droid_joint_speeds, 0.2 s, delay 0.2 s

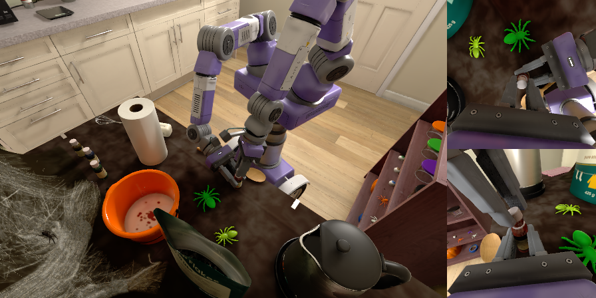R joints -24 84 -13 80 95 62 25, 440 238 41, -10 95 -31, 99 11 0, 27. L joints -19 33 -34 126 -9 6 148, 434 238 99, 28 3 -96, -48 -86 -16, 22. Torso joints 193. Camera 710 524 646, -38 -53 -75, -82 57 1

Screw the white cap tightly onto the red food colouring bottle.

[0.00, 0.00, 0.00, 0.00, 0.00, 0.00, 0.00, 0.82, 0.19, 0.15, 0.20, -0.48, 0.11, 0.81, -0.09, 0.86, 0.000]
